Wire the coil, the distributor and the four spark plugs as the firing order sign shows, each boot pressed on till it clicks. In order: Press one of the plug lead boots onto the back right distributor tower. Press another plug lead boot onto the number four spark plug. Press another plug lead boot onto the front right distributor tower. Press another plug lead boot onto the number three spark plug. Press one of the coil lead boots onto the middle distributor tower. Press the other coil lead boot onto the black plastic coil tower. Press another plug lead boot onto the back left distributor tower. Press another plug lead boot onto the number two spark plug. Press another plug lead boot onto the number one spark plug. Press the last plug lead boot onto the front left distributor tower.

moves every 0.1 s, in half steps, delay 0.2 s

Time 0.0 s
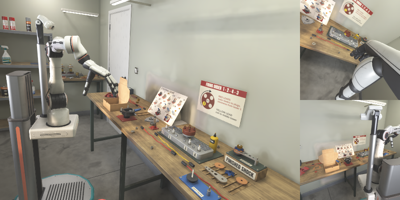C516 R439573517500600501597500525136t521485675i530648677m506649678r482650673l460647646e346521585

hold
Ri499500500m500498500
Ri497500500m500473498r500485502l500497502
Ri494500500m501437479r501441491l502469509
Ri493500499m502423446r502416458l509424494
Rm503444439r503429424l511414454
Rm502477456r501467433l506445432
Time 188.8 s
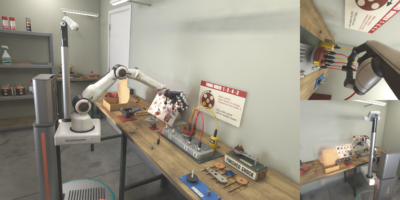C516 R573616588494539408598484487001t523550653i533580656m509564589r486562579l469560572e457556604

R556532474500496516500
R544526477501496512500i503485491
R532520478501498508500
R520516480500498504500
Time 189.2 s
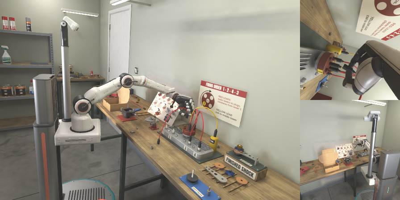C516 R585623583489538408599498487002t527549654i526581656m509564589r486562579l469560572e467570603

R510510483500496502500
R503504488t503515493i503486492
R499502490t502514494
Rt502510496i502491495m500501499r499500499l500500499
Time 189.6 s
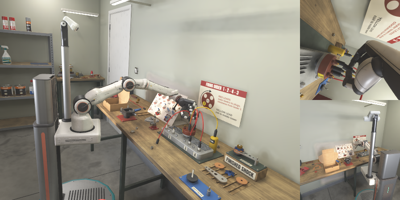C516 R588626580489537408599500488002t527549653i526581656m509564589r486562579l469560572e469573602

Rt501507498i501494497
Ri501493497
Rm500500501l501500501
hold
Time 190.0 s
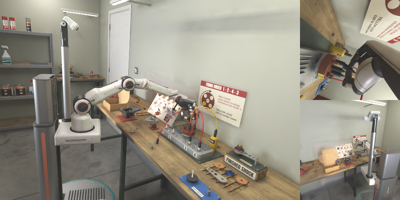C516 R588627579489538408599500489003t527548654i526582657m509565588r485561578l468560571e468572602

R500502496501500506500t501510496i502489494m500499501r500500501
R507510491498502518500t501513494i502486492
R511514487497502525500
R507516491t501518492i503482490
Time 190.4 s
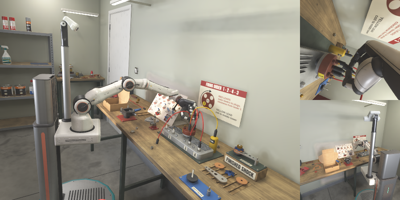C516 R589628579487536408599506488003t527549654i526581657m509564589r485561579l469560572e470576602

R500510496t502521491i504480489
R496508500500500500500t502522490i504479488
R498510500t502517493i504483491m500501499r500501498l500500499
R498514500t501514495i502485492
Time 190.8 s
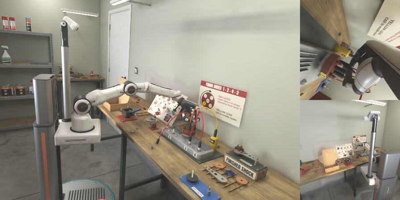C516 R589631578484535408598513487001t527550654i526581657m509564589r485561580l469560572e472582602

R498514500t501514494i500483490r500500499
R496518502t502518492i500479488l501500501
R496518502t503516493i504483491
R492524499t504518491i504481489
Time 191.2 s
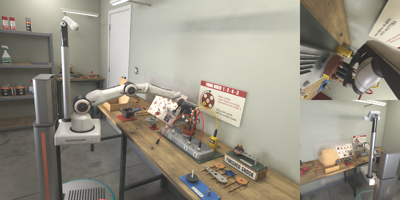C516 R590633578484535408598513487002t525550654i526581657m509565588r486561578l468560571e473583602

R490530497t504521489i503476485m500499501
R488532499t503524487i503474483
R488534499t504527485i506472481
Rt505529483i507469479
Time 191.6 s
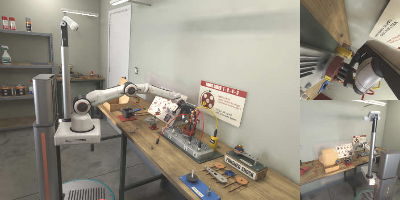C516 R590635578484535408599511488001t524551653i526582657m509564589r486561579l468560572e473583602

Rt507529484
hold
hold
hold
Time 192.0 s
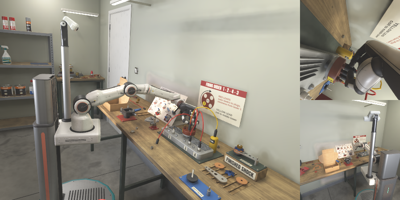C516 R589637579484535408599511488000t521551653i526582657m509564589r486561579l468560572e473584602

R491516495
R493510495
R495502494
R496496496
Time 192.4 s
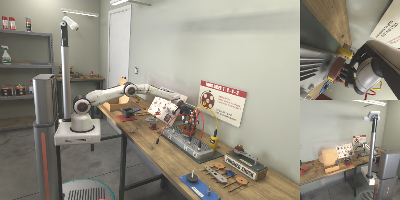C516 R589637579484535408599512488000t522551653i526581657m509564589r486561579l468560572e473584603

R498492496
hold
hold
hold
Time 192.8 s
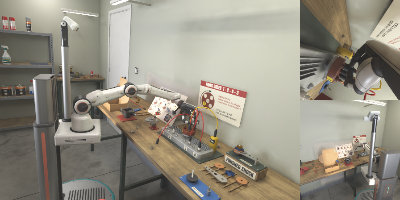C516 R590637579484535408598513487000t523551653i526581657m509564589r486561579l468560572e473585603

Rt503520490i504479488
Rt501505498i501494498
Rt500499500i499500500
Rt500498500i499501500
Ri500501499
Rt500498499i500501499
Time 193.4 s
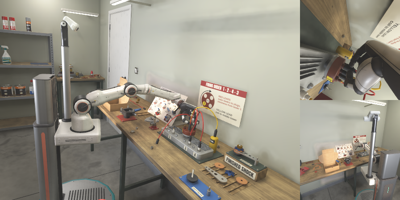C516 R589636579484535408598513487003t523549654i525583658m509564589r486561579l468560572e473584603

Rt500493501i499507499m500499504r500499502l500499502
Rt500488502i498511499m500498509r501495505l501496504
Rt501492501m500497511r500499507l501496506
Rt501498500i500504500m500499510r500499505l501498508
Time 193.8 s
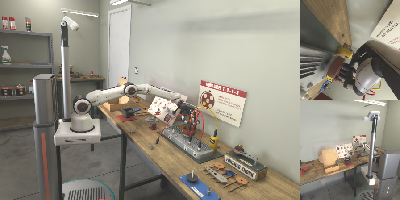C516 R589636578484535408598513487010t523544654i525588657m509563591r486560580l468559573e473584602

Ri500499500m500500507r500499509l501499507
Rl501500505
Rm500501503r500499506
Rl501500502
